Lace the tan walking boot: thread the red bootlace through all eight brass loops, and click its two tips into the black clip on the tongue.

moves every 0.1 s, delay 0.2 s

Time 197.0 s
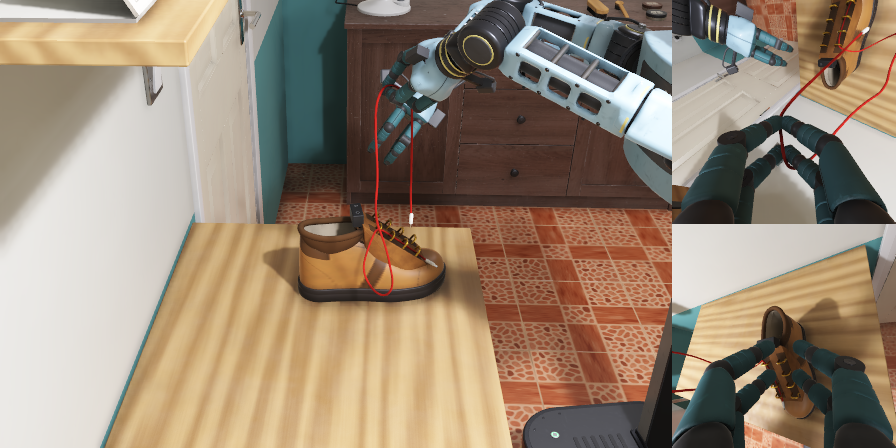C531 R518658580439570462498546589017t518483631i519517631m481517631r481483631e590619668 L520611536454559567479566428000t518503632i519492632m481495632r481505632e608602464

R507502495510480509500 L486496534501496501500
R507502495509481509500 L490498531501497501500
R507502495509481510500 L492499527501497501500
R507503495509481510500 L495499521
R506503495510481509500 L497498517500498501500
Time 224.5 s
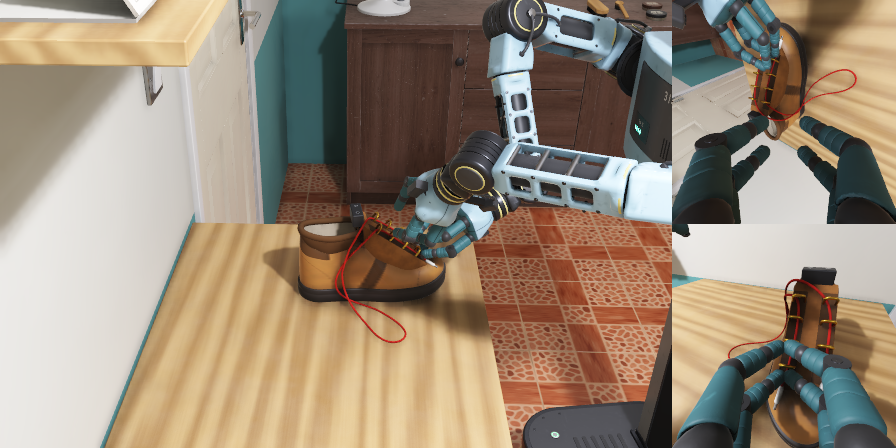C531 R536693556412537470468500595000t518494631i519507631m481507631r481494631e581607611 L525663526465575556491557419031t519523631i519477631m481477631r481523631e610616456

R512494501t500490500i500509500m500508500r500491500
Rt500489501i500511501m500509501r500489501
Ri500508501
Rt500497500m500504500
Rr500499500
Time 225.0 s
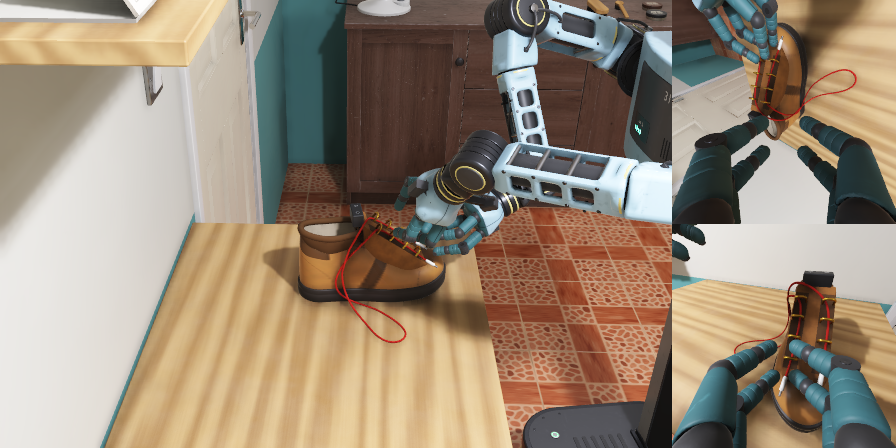C531 R541691556412537470468500595014t518484631i519515631m481514631r481486631e581605611 L525663526465575556491557419031t519523631i519477631m481477631r481523631e610616456

Rt500501500
hold
Rt500501500i500499500m500499500
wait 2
R501500501t500505500i500494500m500496500r500505500
R501501501m500496500
R500503501t500505500i500494500m500496500r500505500
R500504501t500505500i500494500m500496500r500505500
R499504501t500505500i500494500m500496500r500505500
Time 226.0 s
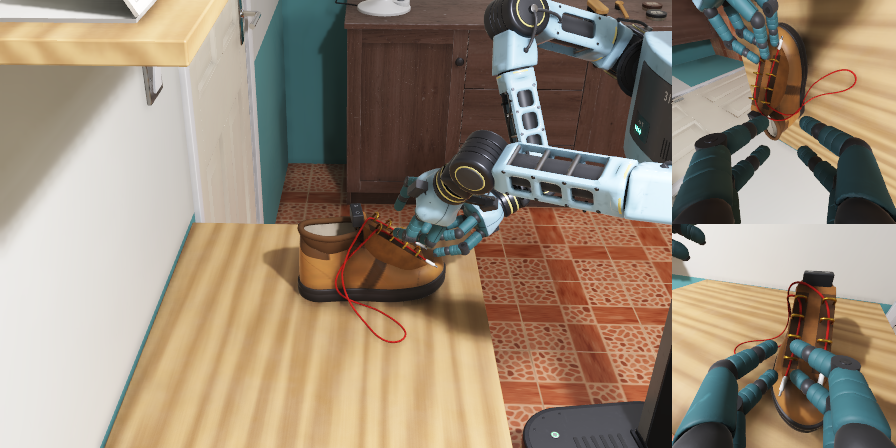C531 R541691556412537470468500595009t518487631i519513631m481514631r481486631e581605611 L525663526465575556491557418031t519523631i519477631m481477631r481523631e610616456

R500504500500500499500t500505500i500494500m500496500r500505500
R500504500t500505500m500496500r500505500
R500504500m500496500r500504500
R499504501t500502499i500496498m500499500r500502499
R498504501t500505498i500492497m500495498r500506498e500503496
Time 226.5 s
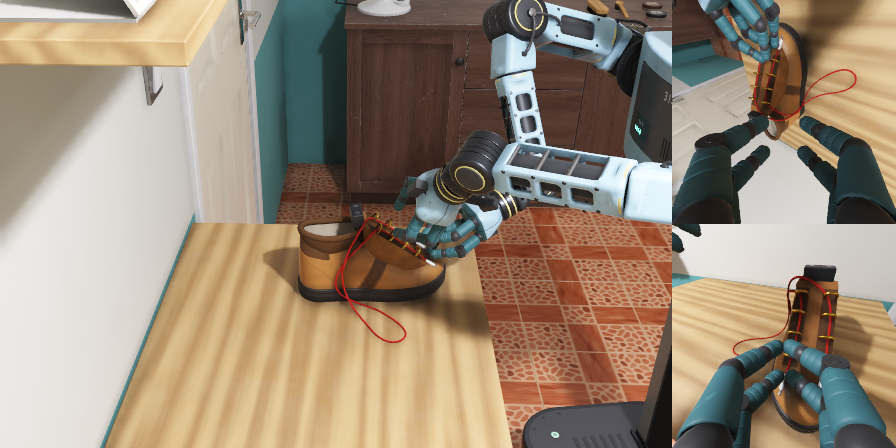C531 R540693556412538470468500595000t518493632i519507632m481509631r481493631e581607611 L525663526465575556491557418031t519523631i519477631m481477631r481523631e610616456

R498504501i500493497
R499503501i500492497m500494498r500506498
R499502501i500493497m500495498
R500501501r500505498
Rt500504498i500494497m500496498
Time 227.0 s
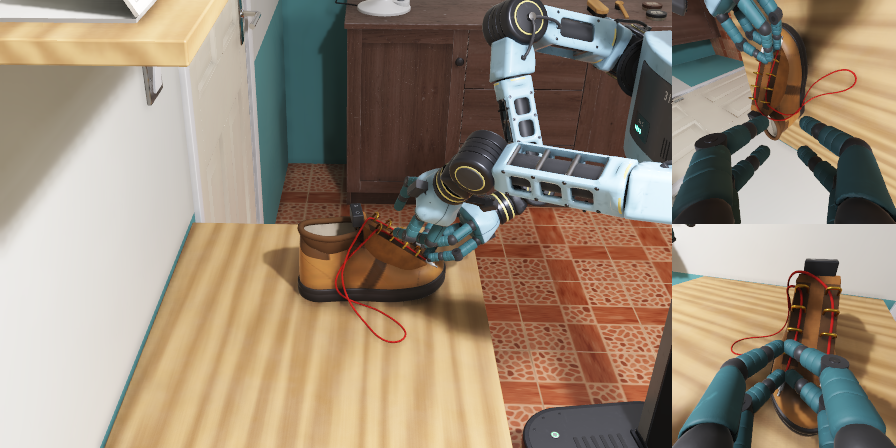C531 R539695556412538470468500595000t518494632i519506632m481507631r481495631e580608610 L525663526465575556491557418031t519523631i519477631m481477631r481523631e610615456

Ri500492497m500495498
Ri500494497m500496498
Rm500495498
Rr500505497
Ri500494497
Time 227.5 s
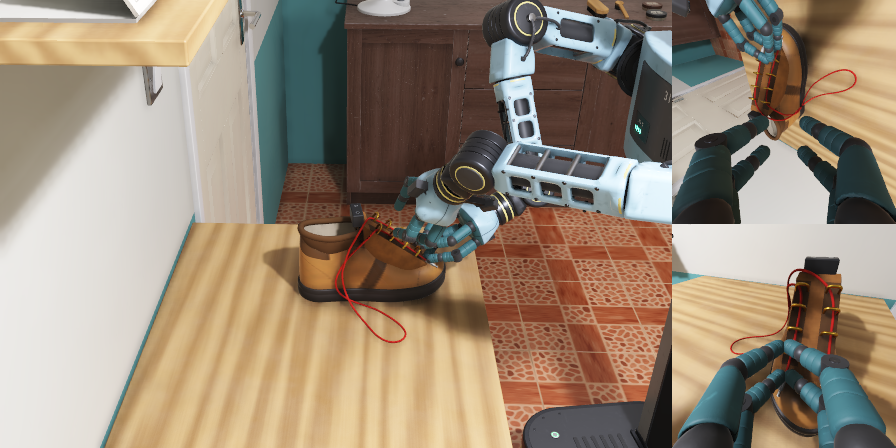C531 R539696556412538470468500595000t518494632i519506632m481507631r481495631e580608610 L525663526465575556491557419031t519523631i519477631m481477631r481523631e610615456

Rt500503498
hold
Rm500496498
Ri500495497
Rr500504498
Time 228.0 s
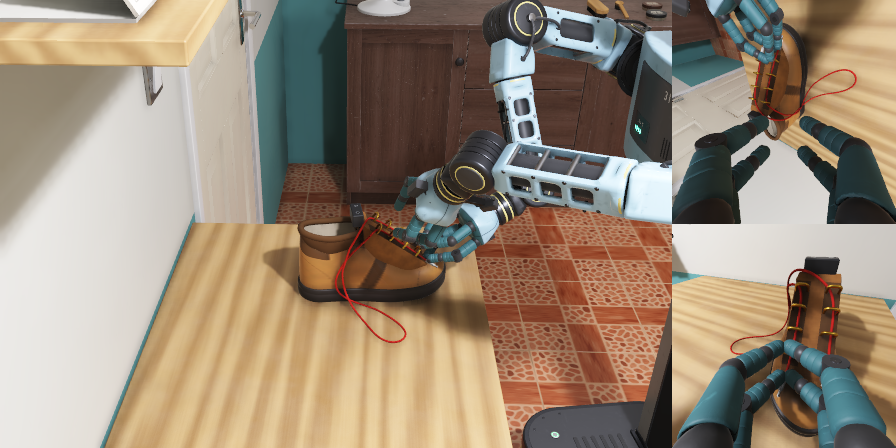C531 R539696556412538470468500595000t518494631i519506632m481507631r481495631e580608610 L525663526465575556491557419031t519523631i519477631m481477631r481523631e610615456

hold
R500500501t500502499
Ri500495498
R499499501
R498498501
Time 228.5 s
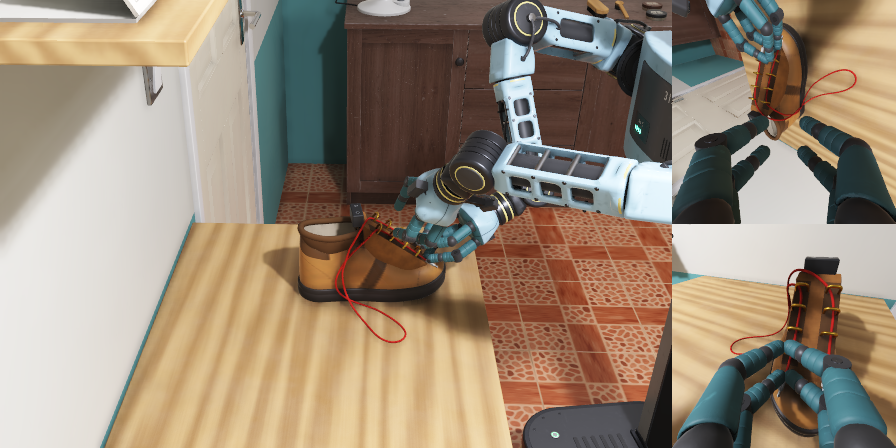C531 R539696556412538470468500595000t518494631i519507631m481507631r481495631e580608610 L525663526465575556491557419031t519523631i519477631m481477631r481523631e610615456

R497497501
R496496501
R496496501i500496498m500497499r500504498
R496496501
R496497501
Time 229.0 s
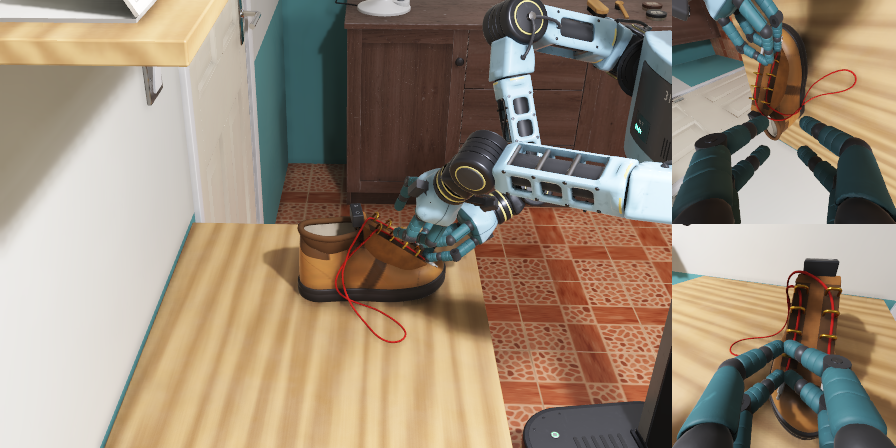C531 R538695556412538470468500595000t518494631i519506631m481507630r481494631e580608610 L525663526465575556491557419031t519523631i519477631m481477631r481523631e610615456

R497497500m500498499
R498497500
Rr500504498
R499499501
hold
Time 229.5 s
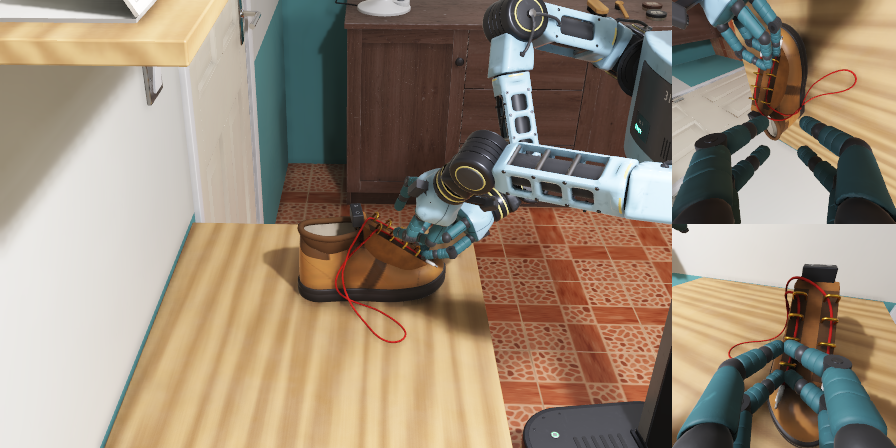C531 R536694556412538471468500595000t518494631i519507631m481507630r481494631e581607611 L525663526465575556491557418031t519523631i519477631m481477631r481523631e610615456

Rt500502499
hold
hold
hold
R502500501503499502500m500498499
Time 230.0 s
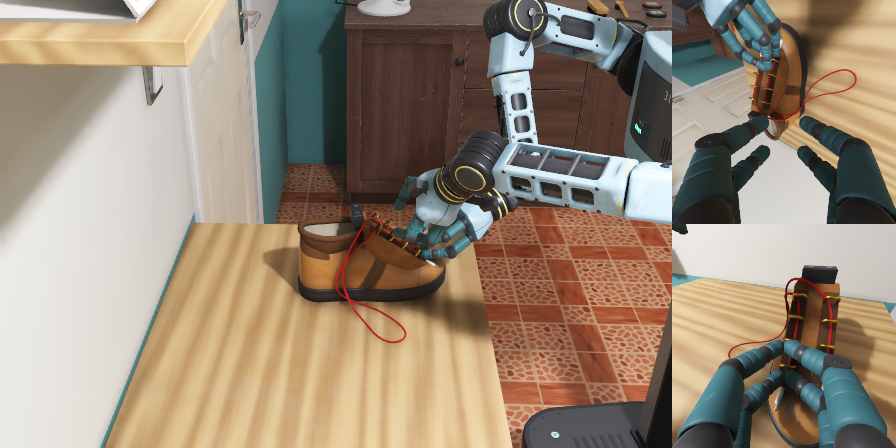C531 R536694556412538470468500595000t518494631i519507631m481507630r481494631e581607611 L525663526465575556491557419031t519523631i519477631m481477631r481523631e610615456

R503501500507497503500r500503498
R505501499511495504500
R506501498513494505500
R505501499514494505500t500501499e503500491
R504502499512495505500e501502495
R502503500508497503500e499504499
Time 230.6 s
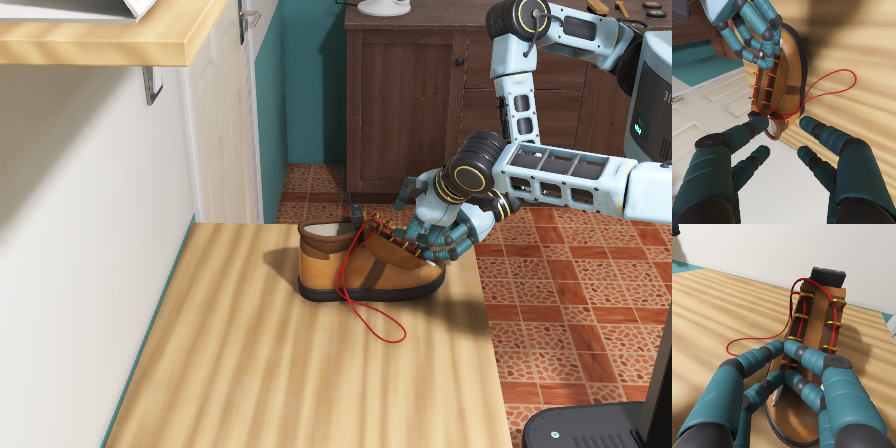C531 R537694556412538470464488592000t518494631i519507631m481507630r481494630e582606608 L525663526465575556491557418031t519523631i519477631m481477631r481523631e610615456

R501503500t500502499i500497498
hold
R499500501
R498499501
R497498501
